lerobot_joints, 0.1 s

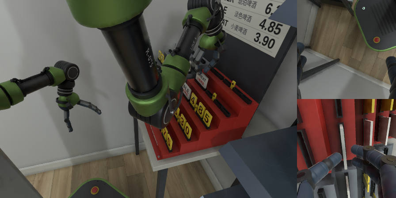R joints -2 16 114 -23 -101 -147, 550 -237 221, -6 7 -100, -75 65 9, 15, tips 0 -17 145, 12 15 147, -12 15 147. L joints 3 -29 114 2 -110 -40, 241 164 -27, 14 -44 -89, -83 43 -35, 126, tips 0 75 145, 12 -74 147, -12 -74 147. Torso joints 669. Base. Camera -70 -391 549, 65 43 -62, 55 -83 1
{"right_j1.pos": -1.9, "right_j2.pos": 16.0, "right_j3.pos": 113.5, "right_j4.pos": -22.6, "right_j5.pos": -100.9, "right_j6.pos": -147.0, "right_grip.pos": 12, "right_thumb_x.pos": 0.0, "right_thumb_y.pos": -16.6, "right_thumb_z.pos": 145.3, "right_index_x.pos": 11.5, "right_index_y.pos": 15.5, "right_index_z.pos": 146.5, "right_middle_x.pos": -11.5, "right_middle_y.pos": 15.4, "right_middle_z.pos": 146.9, "left_j1.pos": 3.4, "left_j2.pos": -29.2, "left_j3.pos": 113.8, "left_j4.pos": 2.1, "left_j5.pos": -110.1, "left_j6.pos": -40.2, "left_grip.pos": 100, "left_thumb_x.pos": 0.0, "left_thumb_y.pos": 75.2, "left_thumb_z.pos": 145.4, "left_index_x.pos": 11.5, "left_index_y.pos": -74.1, "left_index_z.pos": 146.5, "left_middle_x.pos": -11.5, "left_middle_y.pos": -74.1, "left_middle_z.pos": 146.5, "t1.pos": 669.0, "forward.pos": 0.0, "left.pos": 0.0, "turn_left.pos": 0.0}

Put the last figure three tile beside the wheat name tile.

{"right_j1.pos": -7.0, "right_j2.pos": 20.0, "right_j3.pos": 111.6, "right_j4.pos": -24.8, "right_j5.pos": -103.9, "right_j6.pos": -143.6, "right_grip.pos": 12, "right_thumb_x.pos": 0.0, "right_thumb_y.pos": -16.3, "right_thumb_z.pos": 145.2, "right_index_x.pos": 11.5, "right_index_y.pos": 15.5, "right_index_z.pos": 146.5, "right_middle_x.pos": -11.5, "right_middle_y.pos": 15.3, "right_middle_z.pos": 146.9, "left_j1.pos": 3.4, "left_j2.pos": -29.1, "left_j3.pos": 113.7, "left_j4.pos": 2.0, "left_j5.pos": -110.1, "left_j6.pos": -40.2, "left_grip.pos": 100, "left_thumb_x.pos": 0.0, "left_thumb_y.pos": 75.2, "left_thumb_z.pos": 145.4, "left_index_x.pos": 11.5, "left_index_y.pos": -74.1, "left_index_z.pos": 146.5, "left_middle_x.pos": -11.5, "left_middle_y.pos": -74.1, "left_middle_z.pos": 146.5, "t1.pos": 668.9, "forward.pos": 0.0, "left.pos": 0.0, "turn_left.pos": 0.0}
